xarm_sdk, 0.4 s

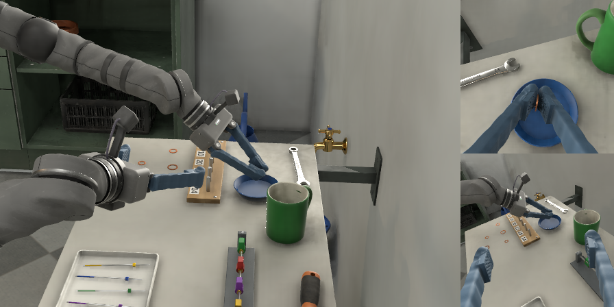R 464 -428 227, 68 64 -36, 67 -74 -3, 124. L 738 -225 47, 62 -45 -64, -71 -68 -21, 0. Camera 222 -1310 763, 33 81 -49, 93 -37 2
right.set_servo_cartesian([463.9, -428.3, 227.3, -174.8, -68.9, 37.6])
right.set_gripper_position(850)
left.set_servo_cartesian([737.6, -225.4, 47.4, -162.3, -47.4, -59.6])
left.set_gripper_position(2)

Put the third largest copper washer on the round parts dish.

right.set_servo_cartesian([463.9, -428.5, 227.3, -174.8, -68.9, 37.5])
left.set_servo_cartesian([737.4, -225.5, 34.4, -162.3, -47.4, -59.5])
left.set_gripper_position(0)
